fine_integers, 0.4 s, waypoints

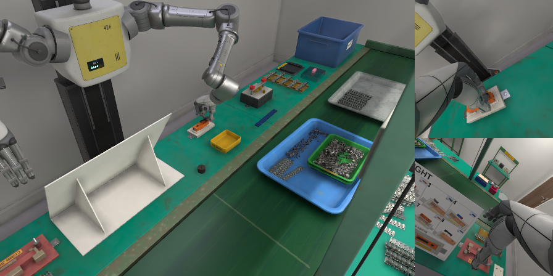R 493 -501 1049, 0 0 -100, 100 0 0, 104, tips 9 -10 133, 25 112 135, 7 113 135, -11 113 131. L 485 222 807, -4 0 -100, 99 9 -4, 0, tips 18 -40 123, 19 -60 125, 7 -48 70, -11 -46 62. Base. Camera 1193 -588 1552, -51 59 -62, 76 65 0
49345,-50143,104926,-22193,-22193,-3,10370,876,-995,13308,2490,11224,13492,653,11268,13534,-1138,11308,13135,48537,22191,80674,-20975,-23033,414,0,1794,-4028,12255,1895,-5971,12486,679,-4822,6969,-1102,-4611,6156,0,0,0

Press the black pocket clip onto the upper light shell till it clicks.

49336,-50151,104925,-22200,-22201,10,10370,876,-993,13308,2491,11221,13493,654,11266,13535,-1140,11305,13136,48491,22133,80311,-20980,-23033,414,0,1882,-4663,12062,2017,-5287,12110,674,-4775,6997,-1100,-4615,6148,-1,-3,-1
